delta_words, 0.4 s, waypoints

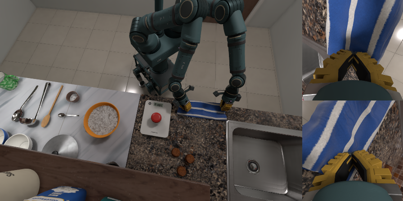R 192 816 239, 45 76 -48, 52 -66 -55, 0. L 422 819 240, -8 84 -53, 14 54 83, 0. Camera 840, -3 94 34, 100 3 0

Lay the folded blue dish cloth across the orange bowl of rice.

R right 1 down 1 near 1 open 1 L right 1 down 6 away 1 tipaway 0
